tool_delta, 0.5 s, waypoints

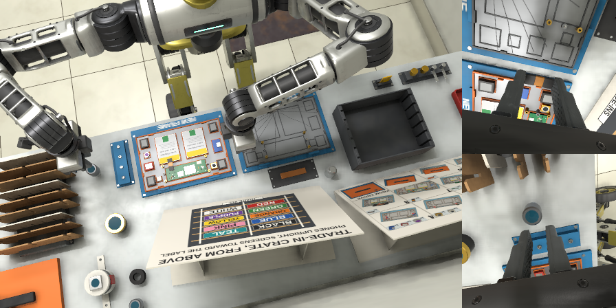R -386 903 263, 0 100 0, -24 0 97, 18. L 4 919 316, 1 100 0, 24 0 -97, 33. Base. Camera 989, -2 96 29, 100 2 0

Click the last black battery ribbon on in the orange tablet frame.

R500501500500500500500 L417501520500499500496 B500500500
